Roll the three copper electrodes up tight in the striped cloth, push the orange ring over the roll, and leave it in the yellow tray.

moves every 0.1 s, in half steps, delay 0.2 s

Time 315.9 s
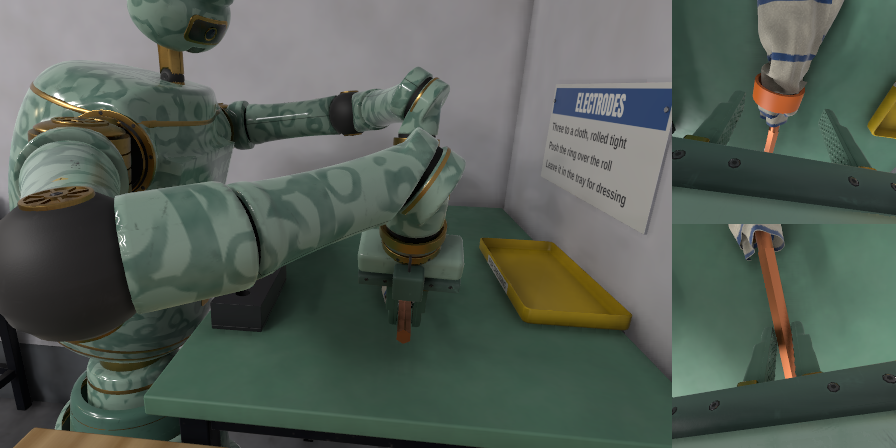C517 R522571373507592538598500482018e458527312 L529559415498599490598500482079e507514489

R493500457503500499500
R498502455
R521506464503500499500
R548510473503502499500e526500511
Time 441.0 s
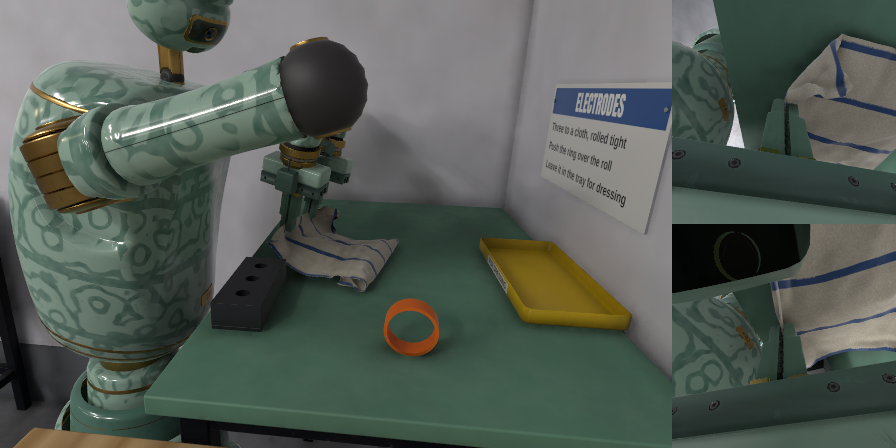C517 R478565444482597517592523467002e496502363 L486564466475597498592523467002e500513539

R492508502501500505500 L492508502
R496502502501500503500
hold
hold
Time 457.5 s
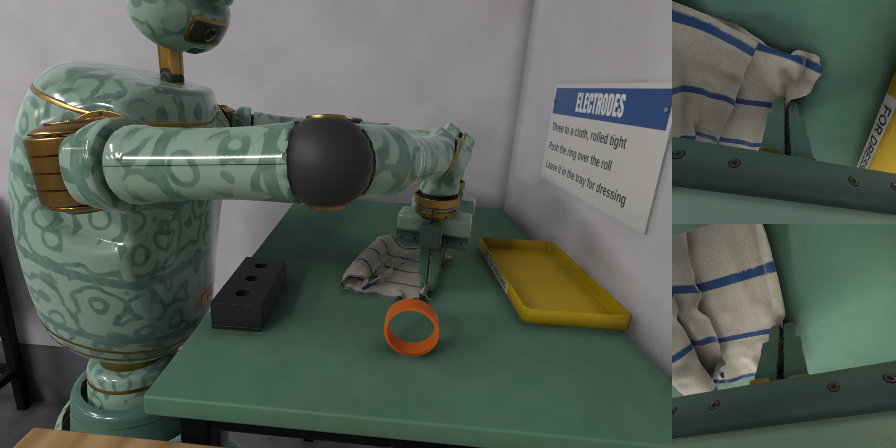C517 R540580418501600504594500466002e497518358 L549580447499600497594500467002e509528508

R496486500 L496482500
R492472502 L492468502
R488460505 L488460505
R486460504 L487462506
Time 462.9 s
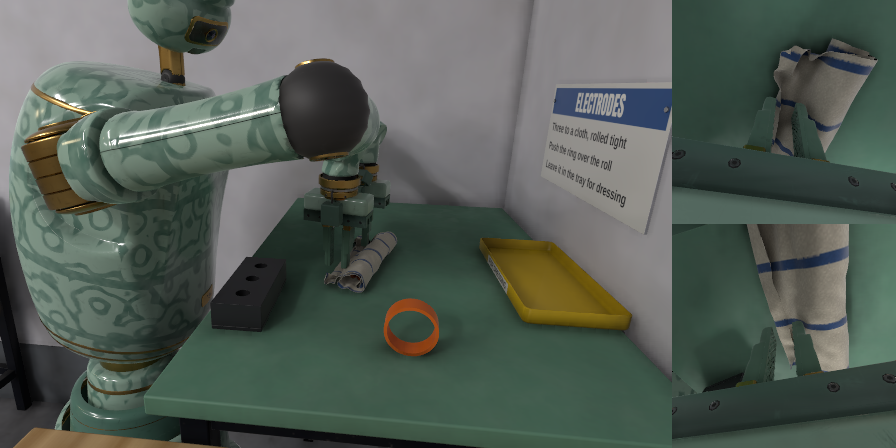C517 R502575431501600504594500466019e495505359 L512574461499600497594500467019e503520534

R513464426514494492500 L585476466495492488500e513506466
R514470416516492488512 L596486463495490485504
R515474411516492488500 L600492463494490483500
R515476411516492488511 L600498463492490482500
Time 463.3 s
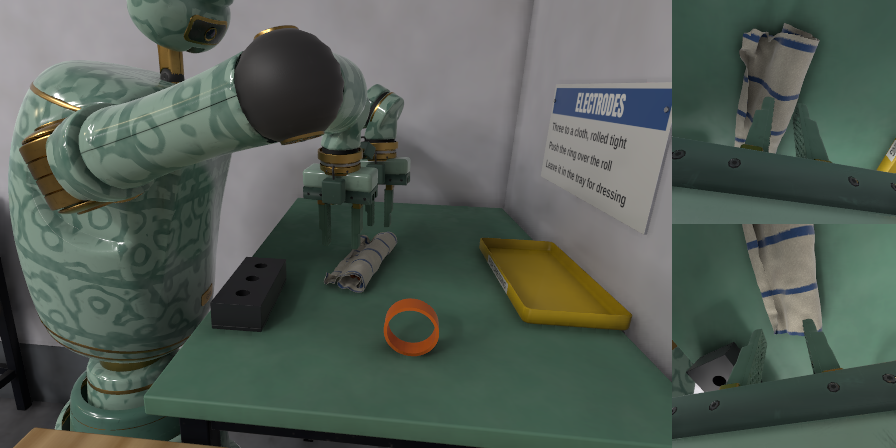C517 R505562418507599512595498469051e484503338 L527564455506600494595492471026e506517526

R519482412516492488500 L596506463494490483500
R523490412516492488508 L590514464496488484500
R530500413516492488500 L588520463495488485500
R533508415516492488509 L588524461495490485500
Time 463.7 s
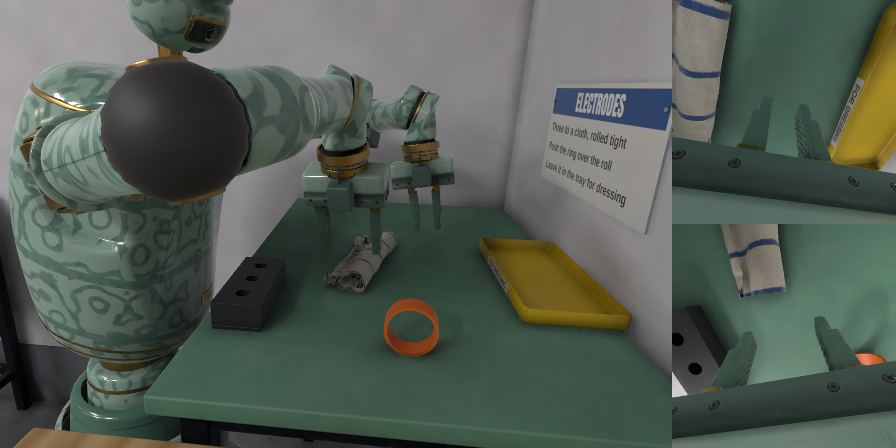C517 R508558399514596526597492475071e466512318 L549565447518598491596480480026e509521515

R536512414516492488500 L588526461494490483500
R536512414516494488508 L580524466496490484500
R536512414516494488500 L549514480497494489500
R532510421516492488500 L516504493
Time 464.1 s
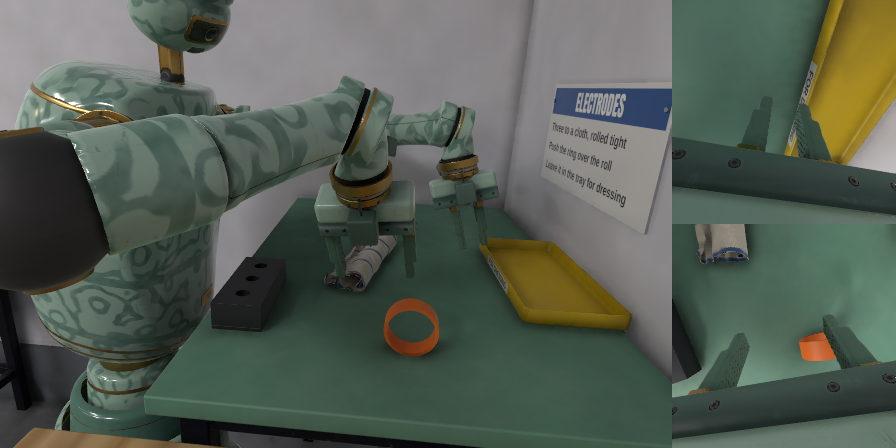C517 R516560379520590539597487480088e450521309 L569570438529595489595470488026e509526500

R518506453509496492500
R505502484
hold
hold
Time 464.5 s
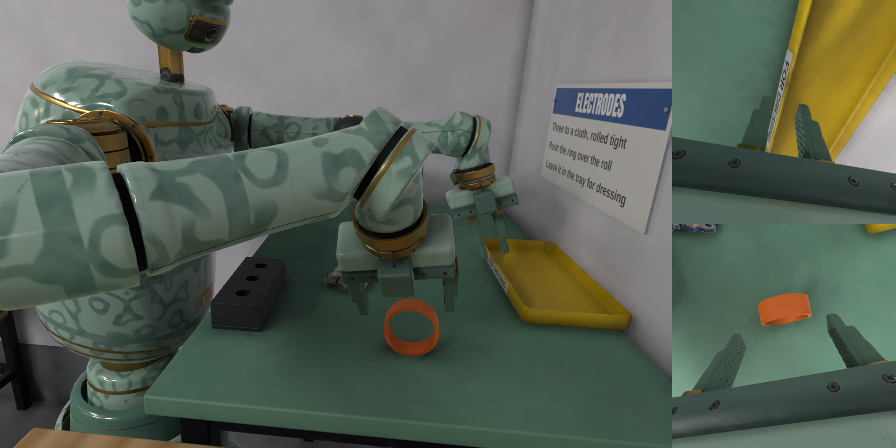C517 R521562366524584548597483482088e444524307 L573571436532594488594467490026e509527498

R502514513 L506516497
R506528522500502500500 L514530496
R509534524 L511532497
R508532523500502500500 L503524499
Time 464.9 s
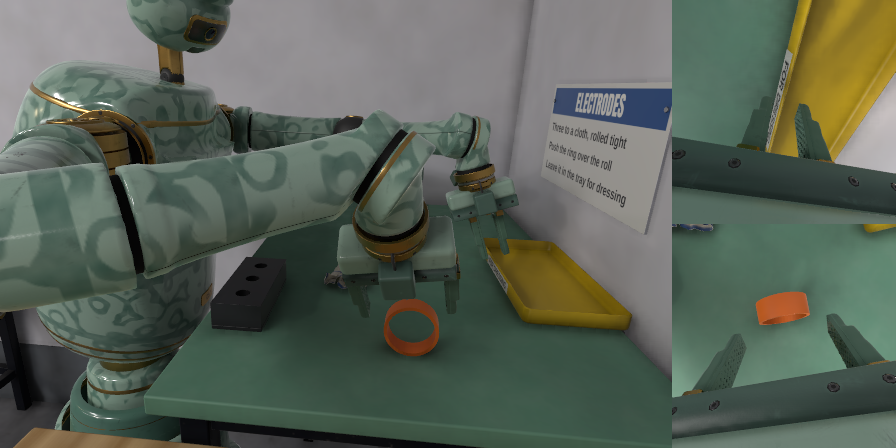C517 R522564367524584548597483482088e446524308 L574573436532594488594467490026e509529496

R505526519 L492512502
R504520514 L483502506
R504518509 L476500509
R504516509500500500492 L473500510
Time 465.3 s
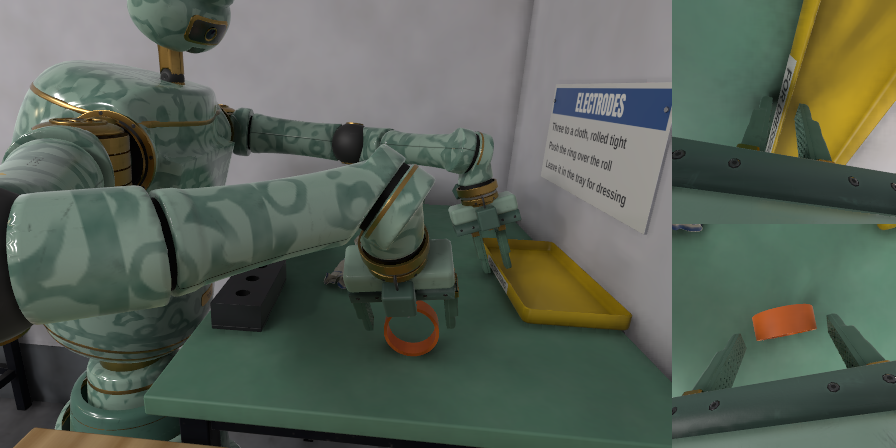C517 R524571372524585548597483481088e449526309 L574578436532594488594467490026e509531498

R503508506 L472498509
R501504503500502500486 L472498509
R499500502 L472498512
R498498503498500499484 L471500511
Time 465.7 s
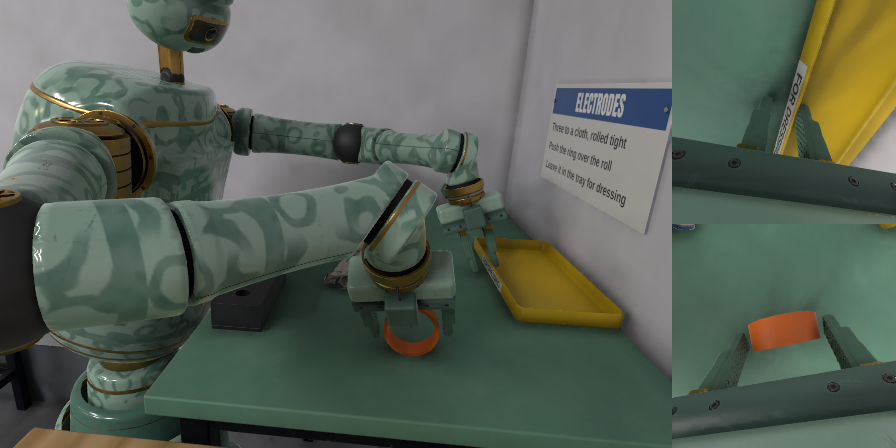C517 R525574373524584548597483481069e450527309 L568578438532594488594466490026e509531505

R499498502 L472500509
L476498509
R498498499 L491496504
R498494499 L503490499
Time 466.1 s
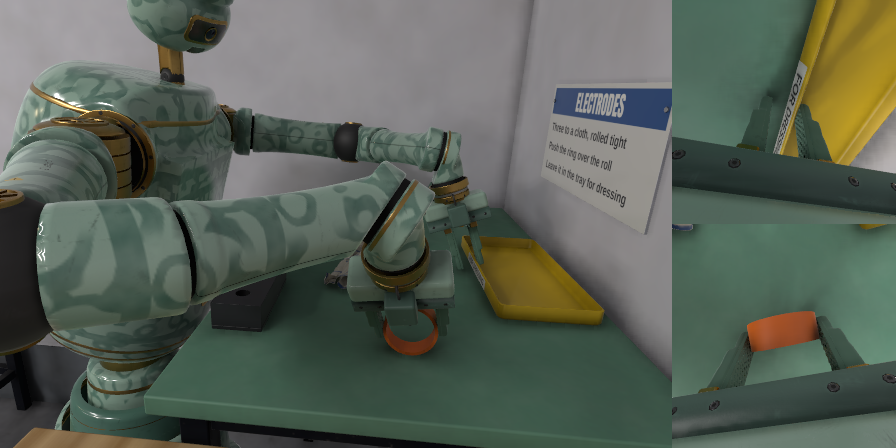C517 R525574374525585547597483480067e450527309 L562578440532594488594467490026e509531510

R495482504 L501466498500500500500
R491472511 L487446502500500500512
R481474521501504498500 L461450503500506507500
R471484527500506500500 L439464502500514516527
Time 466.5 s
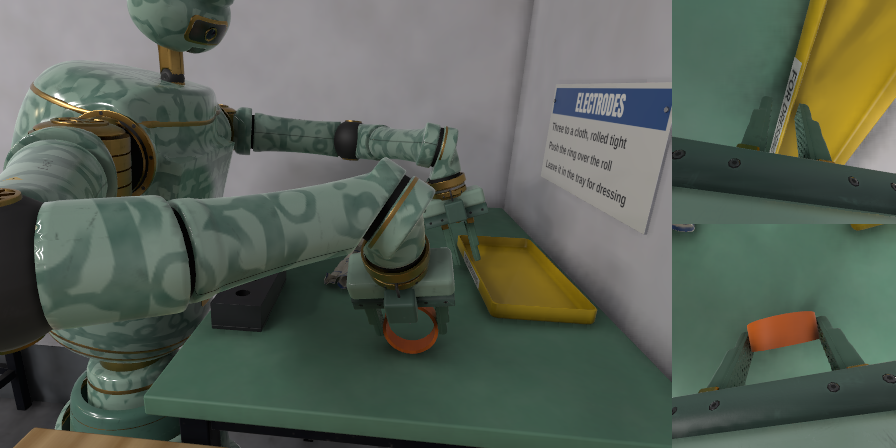C517 R524572374525585547597483480067e450526309 L561573440532594488594467490026e509527510

R465490533502506501500 L422474499501518522500
R461494535502506501500e490490497 L412482500500520523511
R461496535500506500500 L409490501500518523500
R461496535500508500500 L411496502501514522510
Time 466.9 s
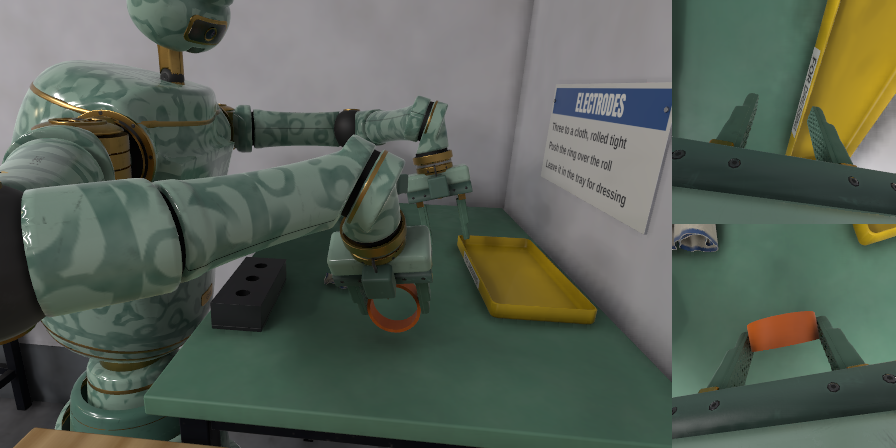C517 R519569379527584546596483476067e448525308 L549566441522597486595476482054e509523514

R463500536 L414504501503510518500
R468504535500504500500 L417510500502508517509
R471508534500504500500 L417512500502508517500
R471510534502504501500 L422512503503508515500
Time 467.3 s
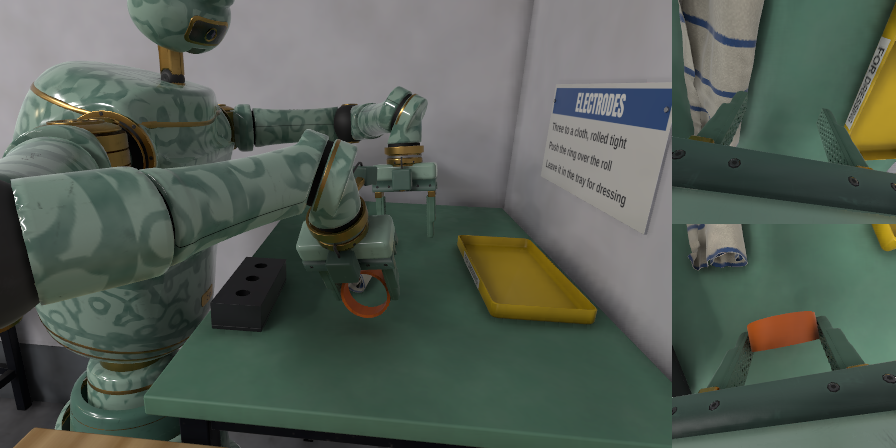C517 R510568388530584545594482471067e448524308 L528565441505599486595491471084e508521518

R471510534502504501500 L451506501
R473508531500504500500 L482502499500502504500
R483504520 L497500501
hold
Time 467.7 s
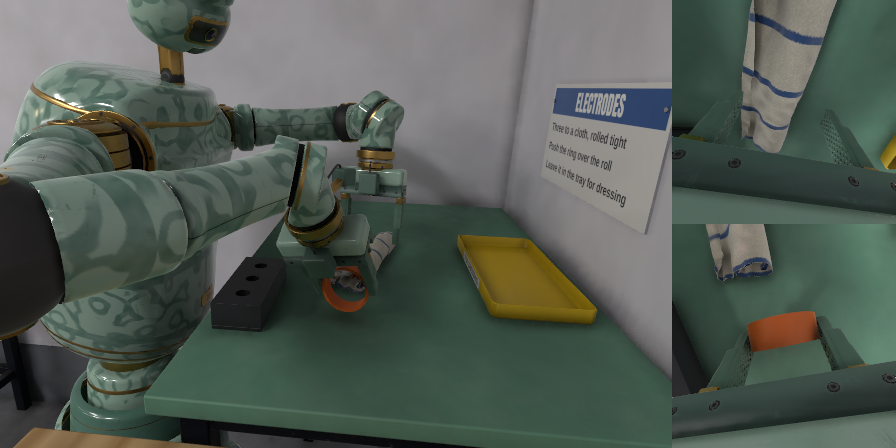C517 R504571396531584544593483467067e451525309 L515567441496599487594499467084e508521519

hold
R498500499
L498502499500500500517
R497500501501500505500 L499514502
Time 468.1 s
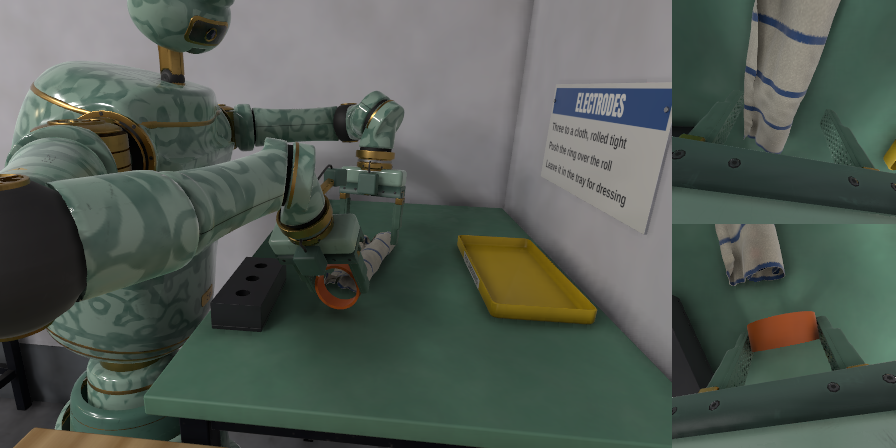C517 R503571397531584544593483467067e452525309 L515567441495599487594500466084e508521520

R496500502503502511500 L501526503500500500519
R498498503504500514500 L501532503
R498498503505500512500 L501532503
R496500502505500512500 L499530502
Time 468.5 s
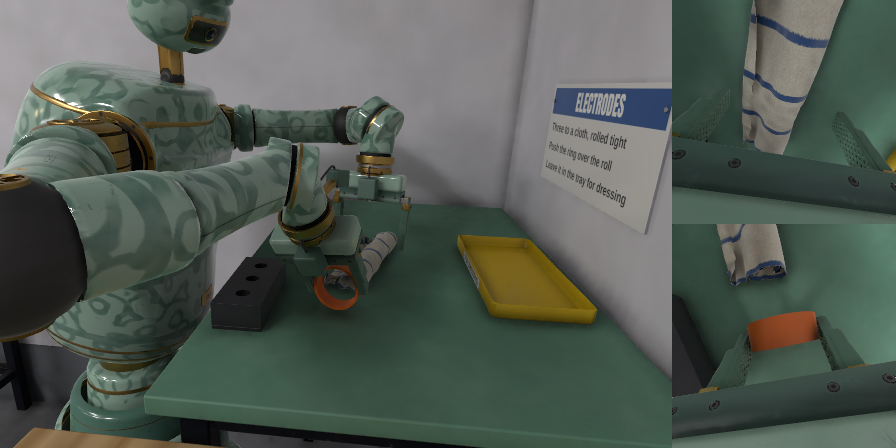C517 R502571397527585545593488466067e453525310 L515571442495599487594500466109e508524520

R496500502505500512500 L499528502
R498500503505500512500 L499522502
R496500502504500514500 L498514499500500500484
R496500502504500514500 L501508498
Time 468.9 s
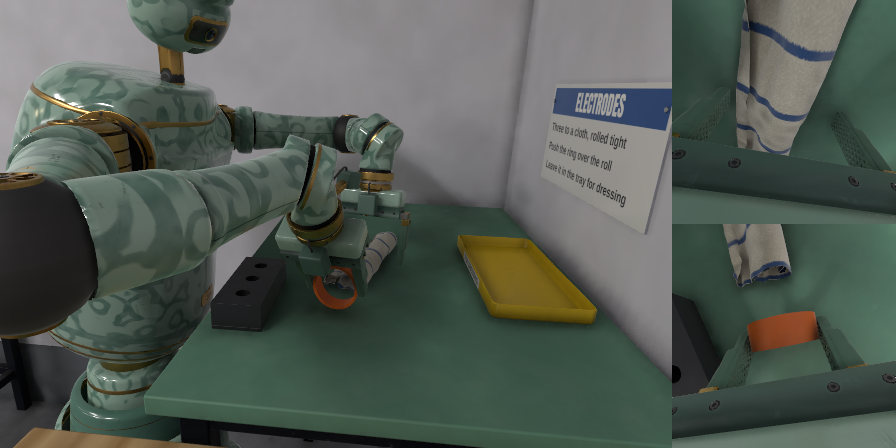C517 R502571398519586548594499466067e454525310 L515578442495599487594500466109e508529520

R496498502505500512500 L503502499500500500482
R496500502505500512500
R496500502505500512500 L501498498500500500482
L502498501
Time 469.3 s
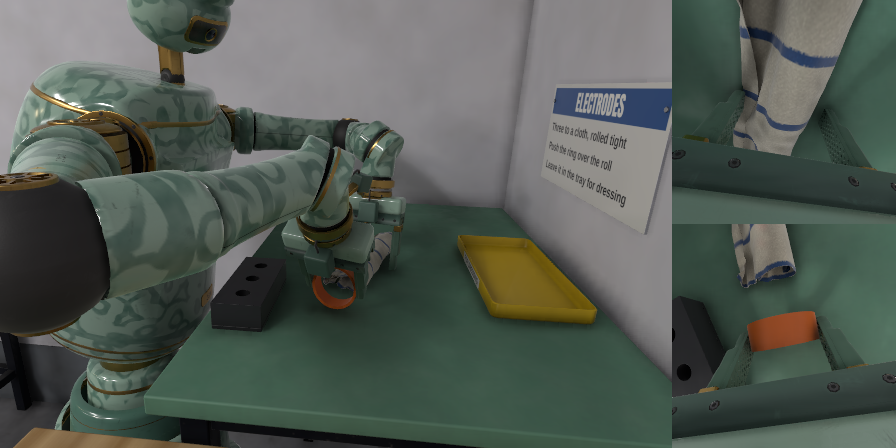C517 R501572399510586551594509466067e455525311 L516580442495599487594500466076e508530520

L502498501501500498486
hold
L498498499500500500490
R499498502502500501500 L498500499500500500490
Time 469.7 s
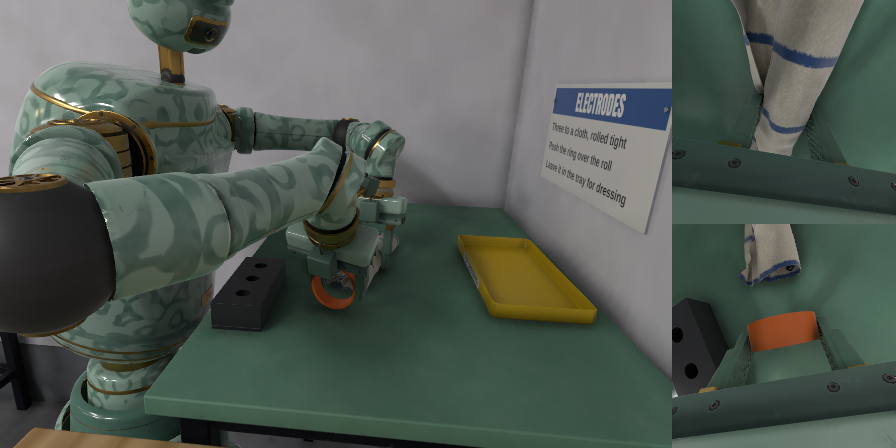C517 R501572399506585552593514466067e456525311 L516580442495599487594500466044e508529520

L499500502498500499490
R500498500500500500500 L499498502498500499490
L498500499500500500490
hold
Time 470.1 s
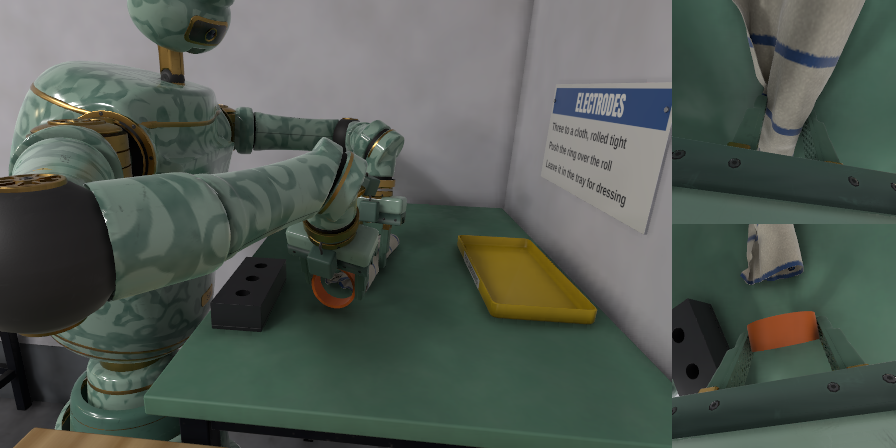C517 R501572399506585553593514467067e456525311 L516580442496599487594500466036e508530520

hold
L498494499494500503500
R500498500 L500490500487500506500
L502486501485500505500
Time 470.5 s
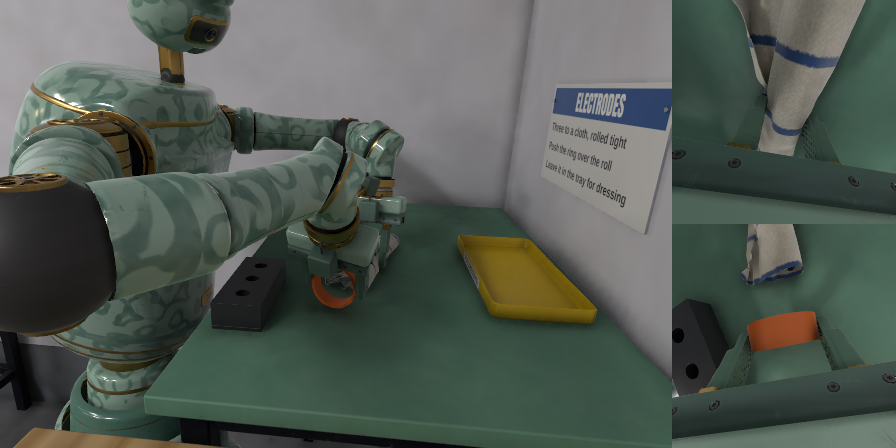C517 R501572399506585553593514466067e456525311 L516580442495599486594500466036e507530521

R501496498 L504486500486500504500
R509496496 L514488496490500501500
R519496495 L523492492
R524496495 L527494490499500502500
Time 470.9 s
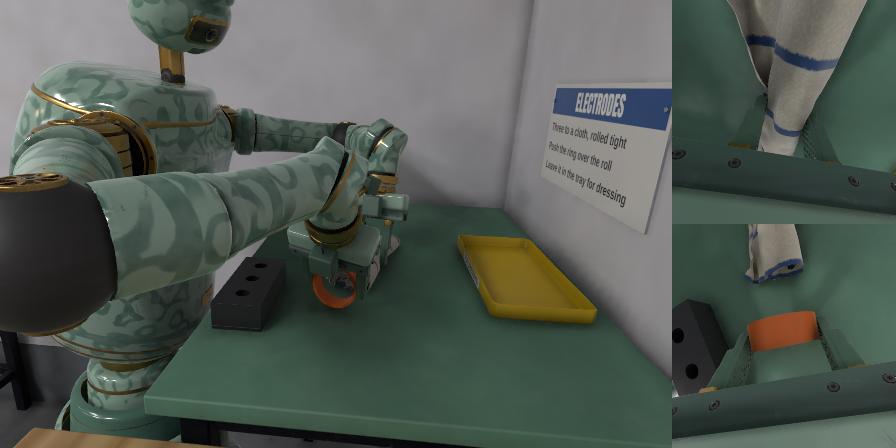C517 R502571399506585553593514466067e456525311 L517578441492597477594500466035e506533524

R524496495 L527490490
R523494497 L527490490498500499500
R522494494 L526494492
R522496494e510492506 L526494492
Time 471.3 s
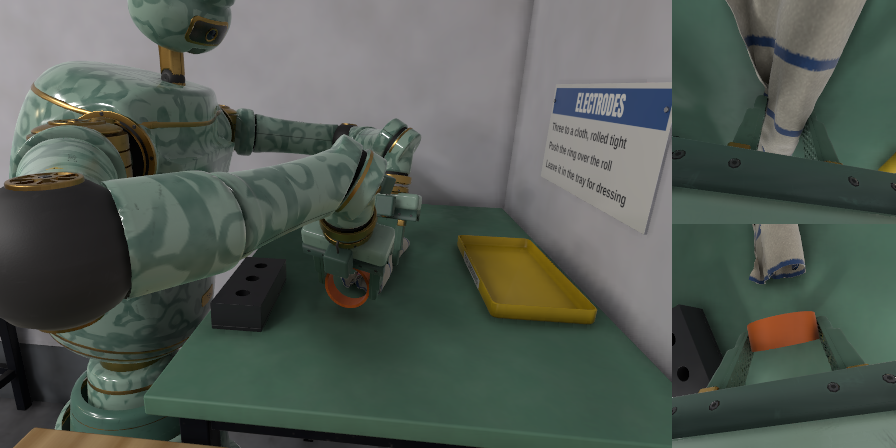C517 R507570397506585553593514467067e459525313 L523577439491597476594501466035e507533521

R521496496 L524494491
R513496498 L515494495
hold
hold
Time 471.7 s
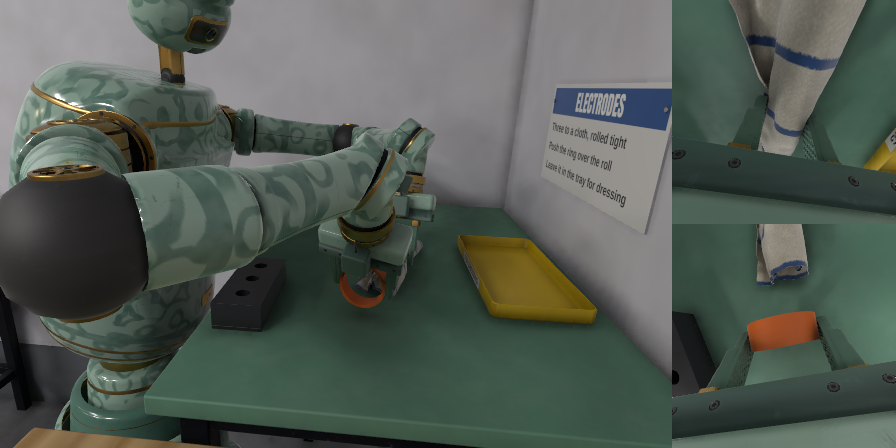C517 R512570396506585553593514467067e461524314 L529577437491596475594500466035e508533517

hold
hold
hold
L497490501
L497486501
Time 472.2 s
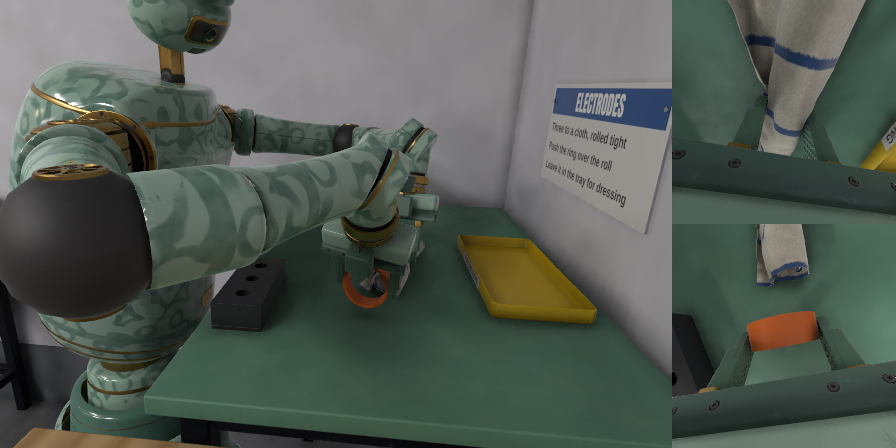C517 R512570396506585553593514466067e461524314 L529577437491596475594500466035e508533518

L498484499
L500486500
hold
L499492502
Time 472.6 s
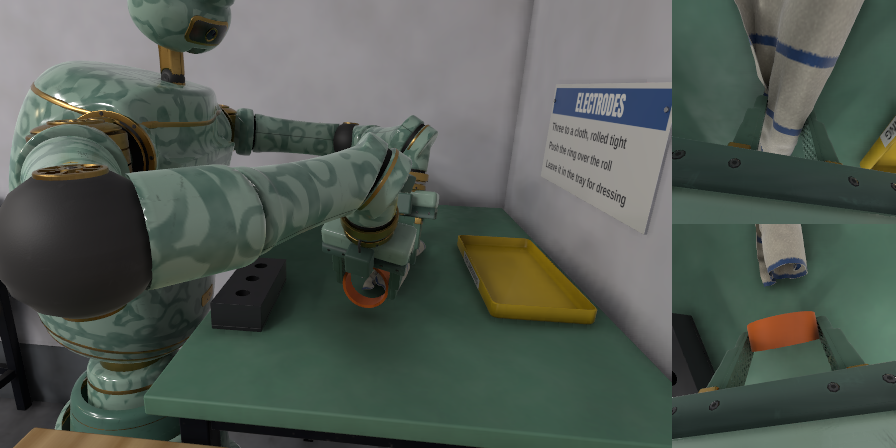C517 R512570396506585553593514466067e461524314 L529575437491596475594500466035e508532517

hold
hold
R497502510500516500500
R494506518500534500500 L497492501
R493508519500540500500
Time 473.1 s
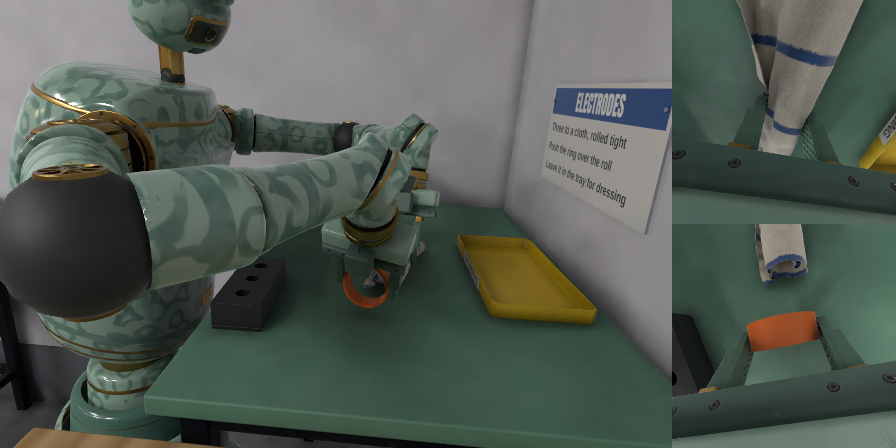C517 R512570397508585552591514462067e461524314 L529575437491596475594500466035e508532517

R493506519500538500500
R493506519500538500500
R492508518500540500500
R492508518500540500500
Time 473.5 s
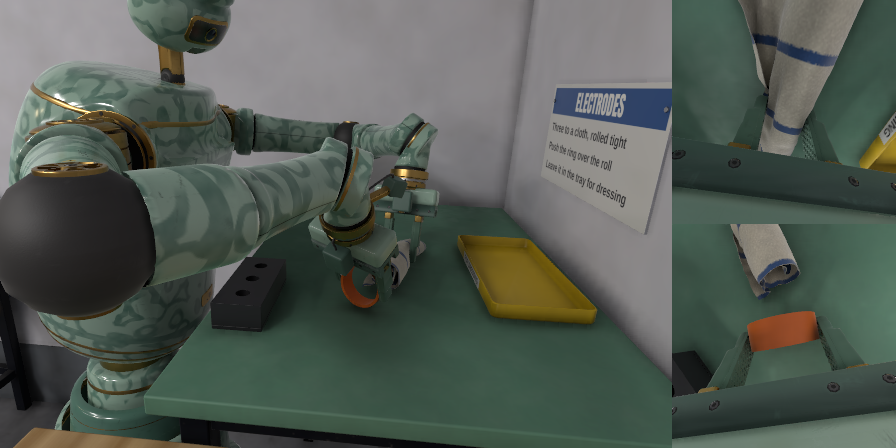C517 R511572402524585547576514436067e461523314 L529575437491596475594500466035e508531517

R493506517500536500500
R494502510500522500500
hold
hold
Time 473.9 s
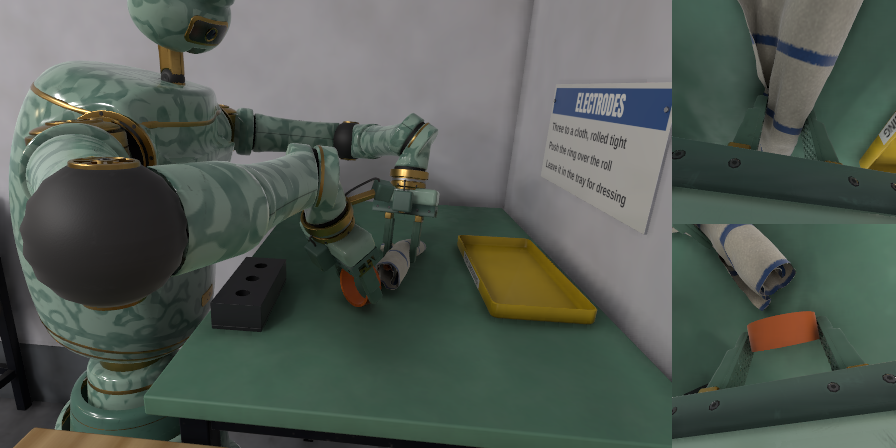C517 R510574405535585539557514419067e465523316 L529575437491596475594500466035e508531517

hold
R489500512507506504500 L499492502
R481500521514514508500
R481500524512512507500 L497490501
R490500524509506505500
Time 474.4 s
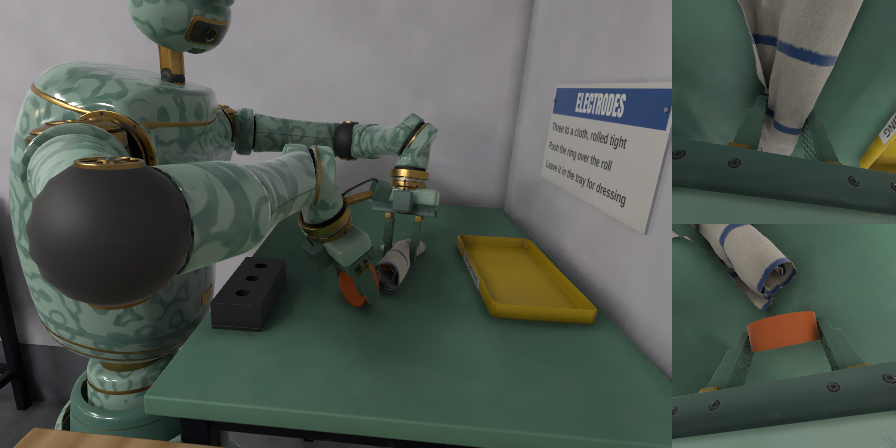C517 R509574406535584541554518418067e465523316 L529575437491596475594500466035e508531518

R498498524
R502500524 L500494500
R506500522
R507500516
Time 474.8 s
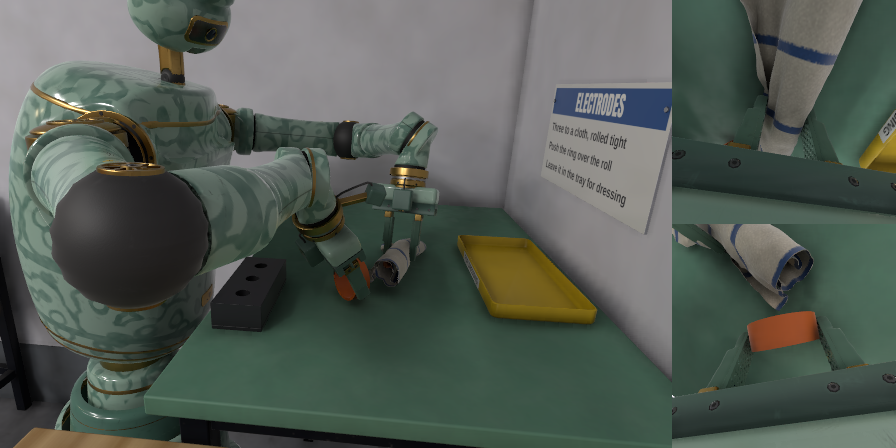C517 R507574412534583544549524416067e469524319 L529574437491596475594500466035e508531517

R510500506
R512500500
R514500496
R512500495
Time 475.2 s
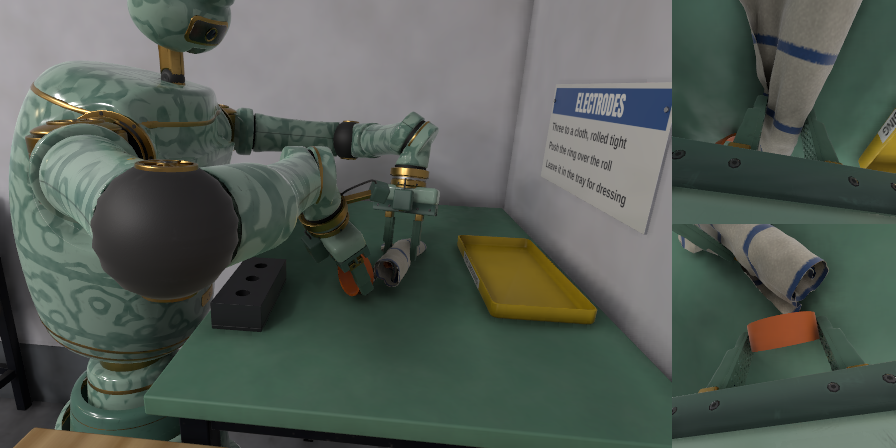C517 R510574414534583544549524417067e471524321 L529574437491596475594500466035e508531517

R506500497
hold
hold
R506498497501502498500
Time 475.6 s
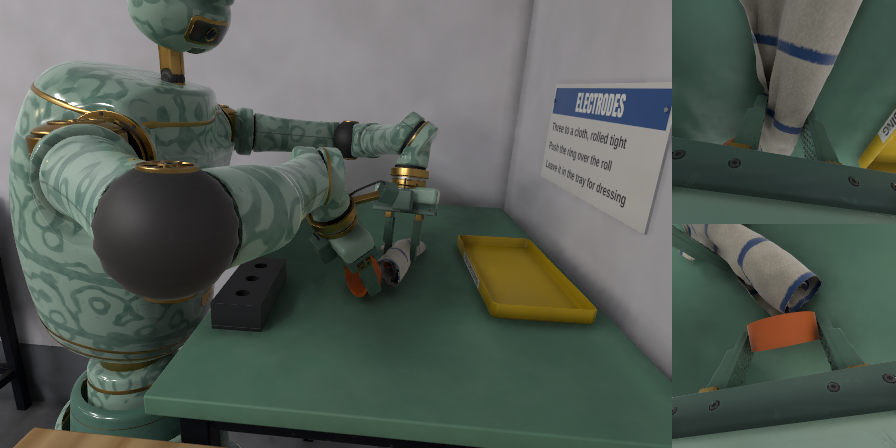C517 R512574414534583544549525417067e471524321 L529574437491596475594500466035e508531517

R515496495503502495500
R517494494502500492500
R517494494502500489500
R518494492503500488500
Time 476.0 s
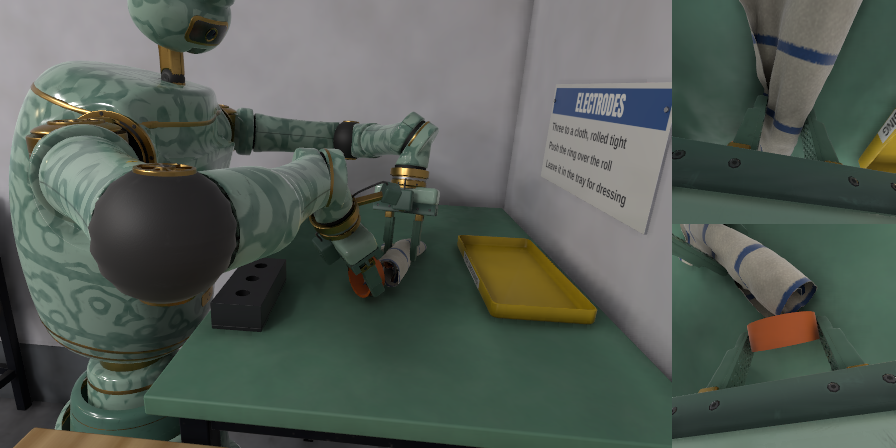C517 R514574413535582545549525416067e471525320 L529574437491596475594500466035e508531517

R518494492503500488500
R515496495501494491500
R511496497500486493500e495494497
R506496501499480495500
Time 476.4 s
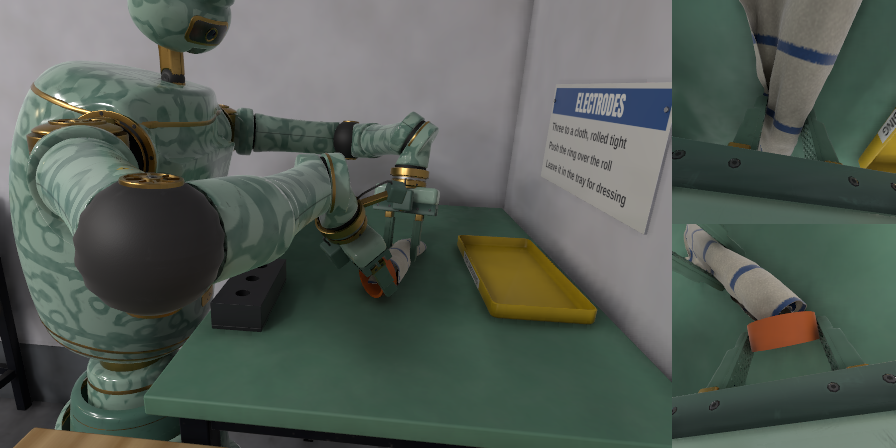C517 R519573411542578547552521417067e469526319 L529574437491596475594500466035e508531517

R503498502498476496500
R503498502497474498500
R506498501497474498500
R505498503497474498500
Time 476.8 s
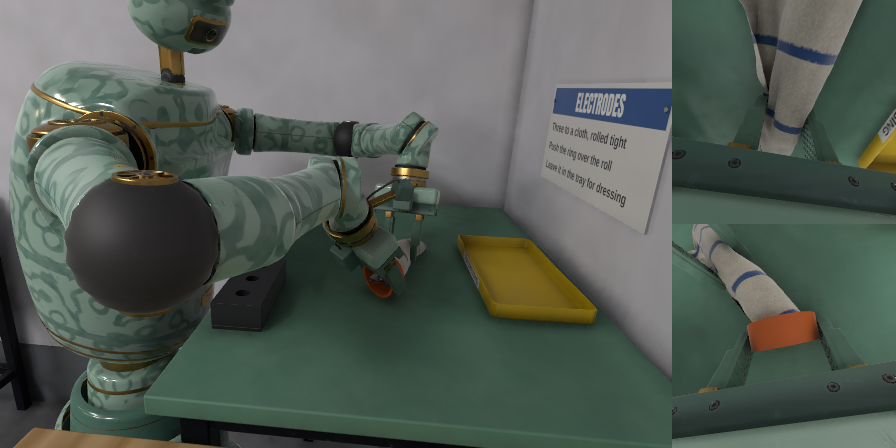C517 R520573411536577552566518427067e468525319 L529574437491596475594500466035e508531517

R502498504496474500500
R501498505496474500500
R503498506494472499500
R502498504494472499500
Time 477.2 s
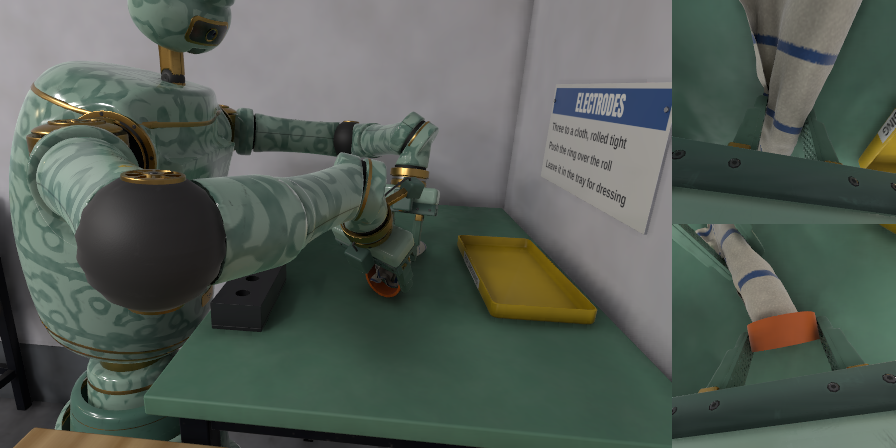C517 R522573412526579556579516441067e471525320 L529574437491596475594500466035e508531517

R501496505492474498500
R500496507492474498500
R500496507492476498500
R498498503494486499500
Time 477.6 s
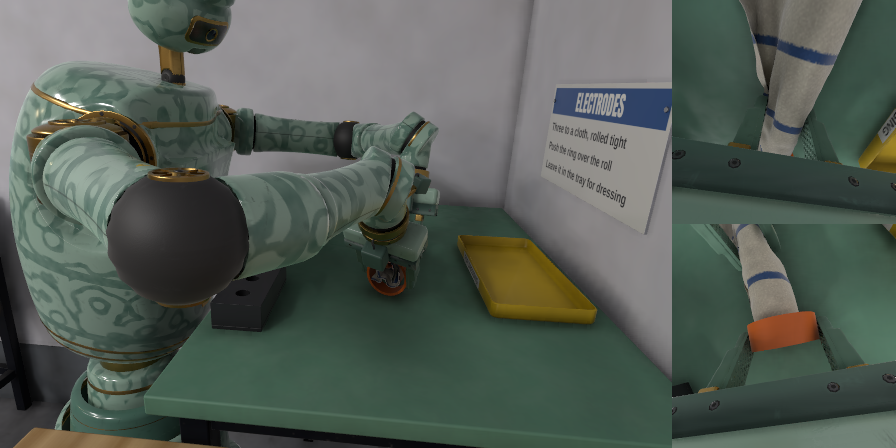C517 R523573413515582556590512459067e475525323 L529574437491596475594500466035e508531517

hold
hold
R502500508
R504500516499500497500 L497496501503500499500
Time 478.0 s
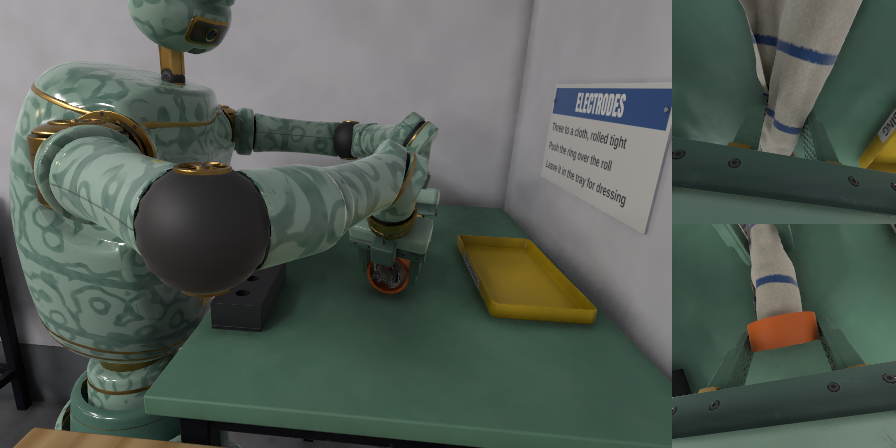C517 R523572414510583554594511467067e476525325 L529574437491596475594500466035e508531517

R502500520 L497498501
R501500519499500497500 L497496501503500499500
R502500517 L497496501
R503500518497500498500 L500496500501500498500
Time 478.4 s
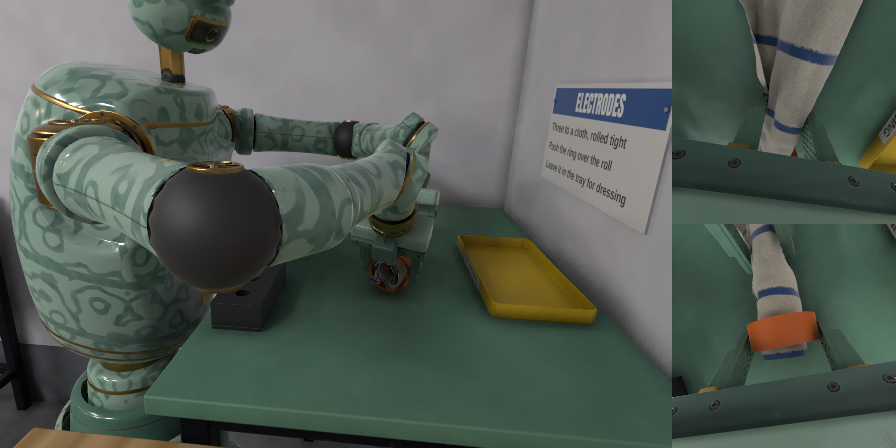C517 R524573417511584554594509466067e479525327 L529575437491597476594500466035e508531517

R502500520 L499496502501500498500
R502500517497500498500 L497496501
R501500510
hold
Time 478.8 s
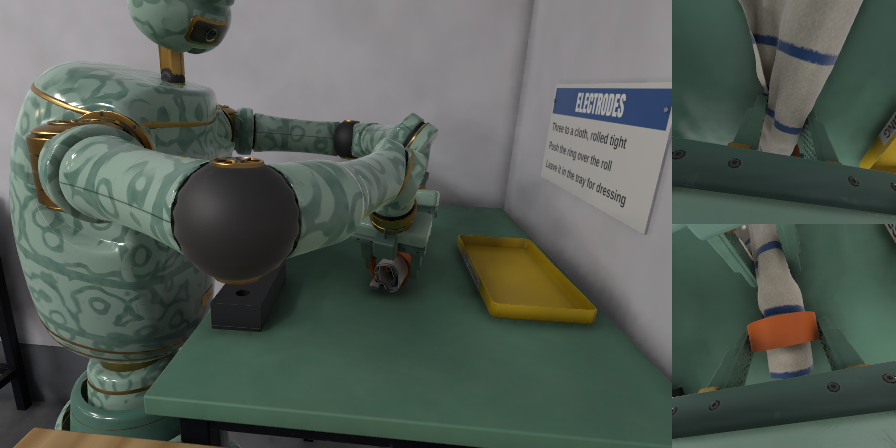C517 R525573421512584552594508466067e482524331 L529575437492597478594500466035e508531516

hold
hold
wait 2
R501498510
R503498518
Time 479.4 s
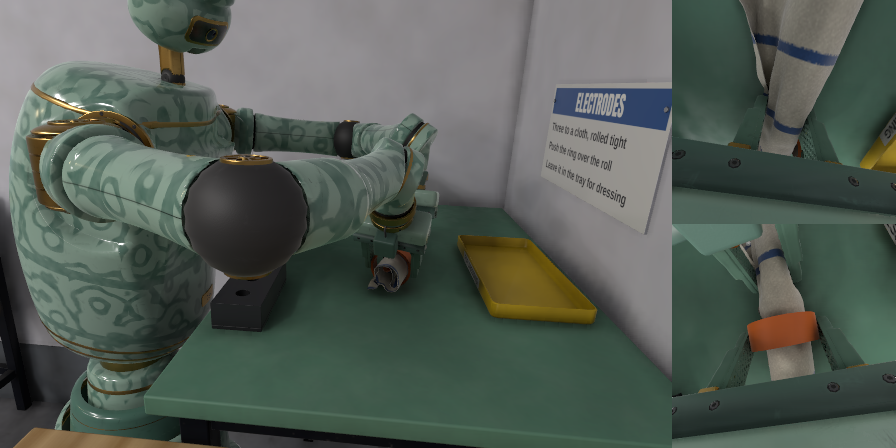C517 R525574422512585552594507466067e483524331 L529575437492597478594500466035e508531516

R505498519498500499500 L499494502
R505500519
R505500519498500499500
R503500518
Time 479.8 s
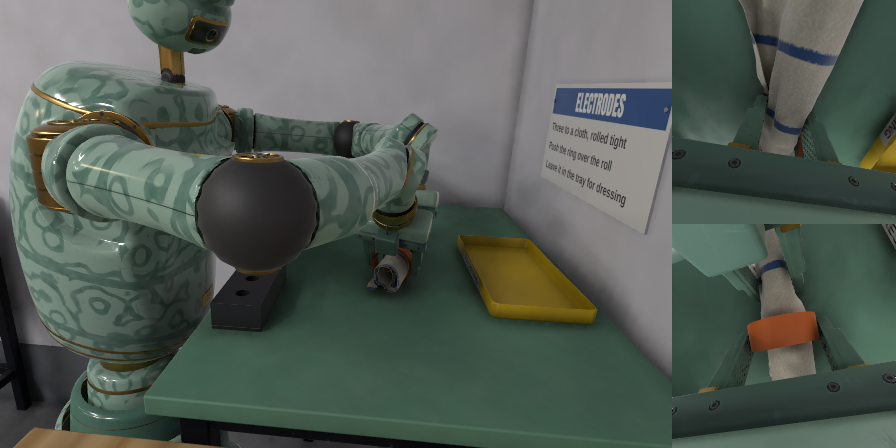C517 R526574426512585551594507466067e485524335 L529575437492597478594500466035e508531516

R504498516
R503498515499500497500
R501498510
hold
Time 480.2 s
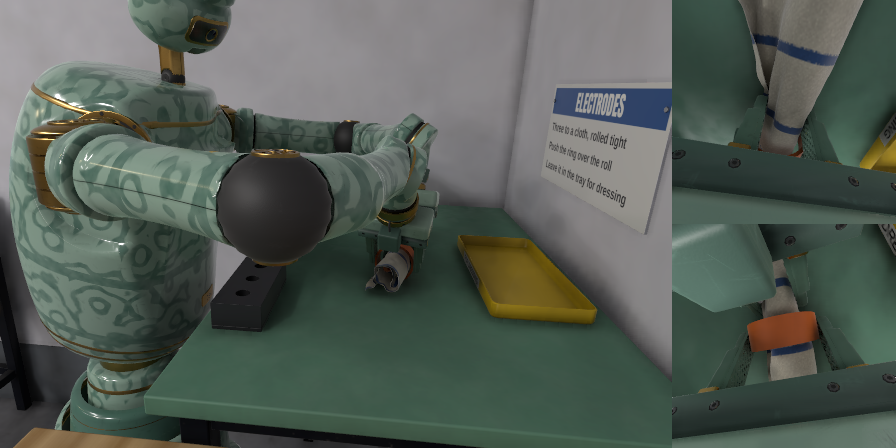C517 R528574430513585550594506466067e488524338 L529575437492597478594500466035e508531516

hold
hold
L497496501504500498500
L497500501506500497500
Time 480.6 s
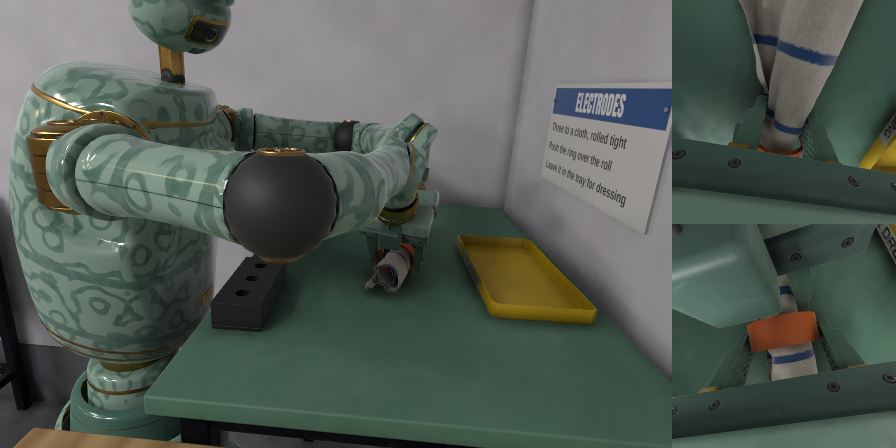C517 R528574430513585550594505466067e488524338 L529575437492597478594500466035e508531516

R498500499 L498502499508500498500
L498500499508500498506
hold
L499498502501500498526
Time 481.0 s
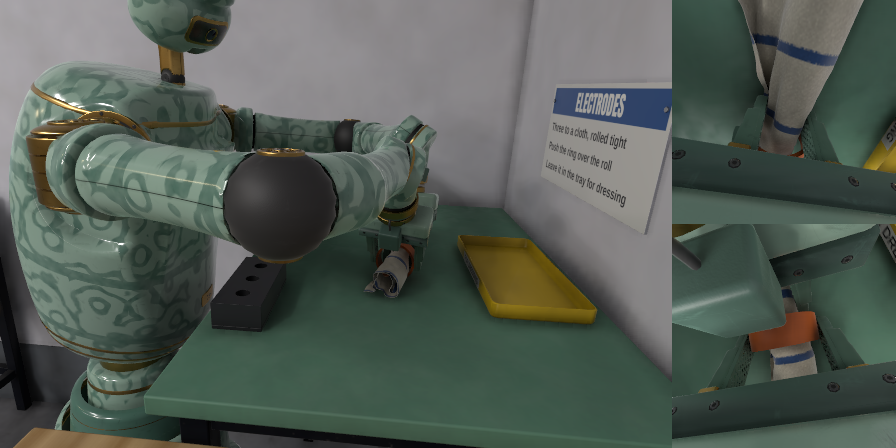C517 R528574430513585550594505466067e488524338 L529577437493598483594500466035e509530515

hold
L498500499
L498500499
L498498503500500500526
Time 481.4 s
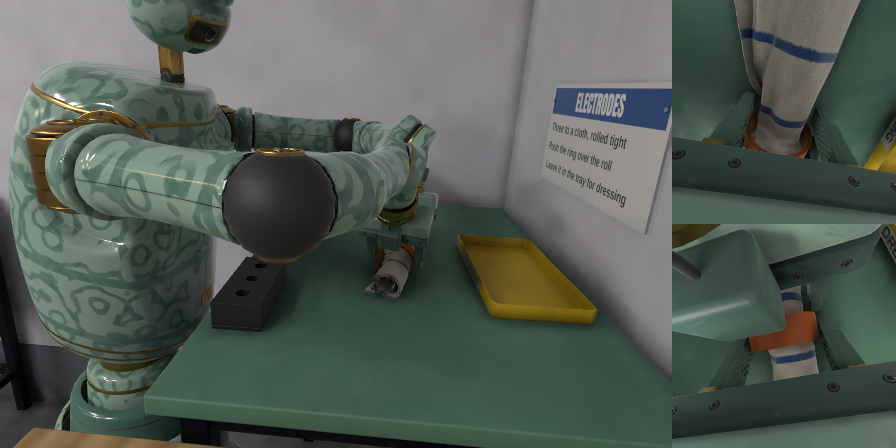C517 R528574430514586550594505466067e488524338 L529577437494599484594500466062e509529514

R497498501499500502500 L506498517
Re501492503 L511498532503500499500
R499498502500500500500 L513498538505500499500
L510500534506500497504
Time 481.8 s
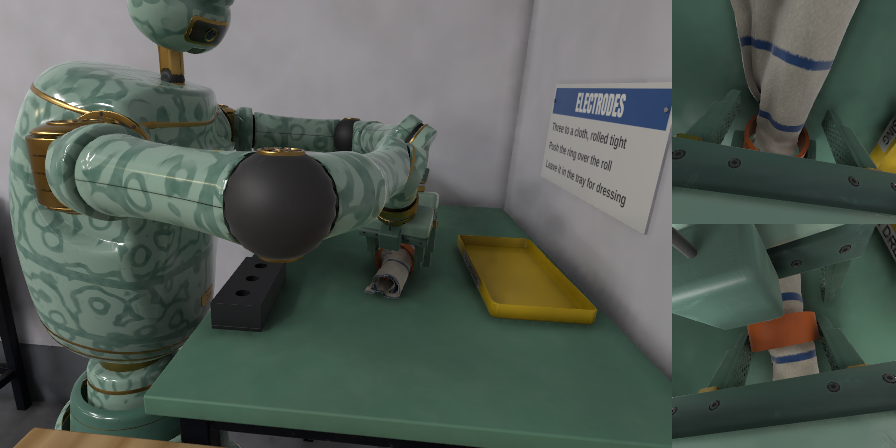C517 R528574430513586550594505466067e488524339 L530577440494599484594500466088e509529515

L510504531506500497500
L510504527505500499500
L506504517505500499500
L502506508
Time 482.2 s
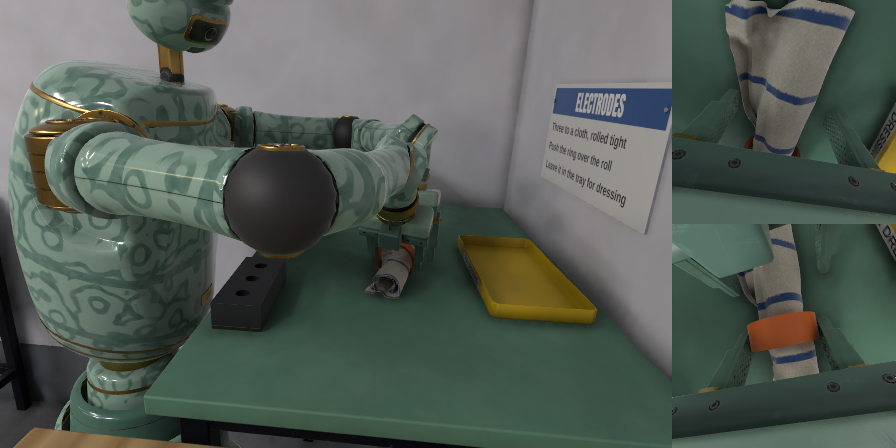C517 R528574430513586550594505466067e488523339 L533577447496599489594500466092e508528520

L498508503503500499500
L499510502503498499500
hold
hold
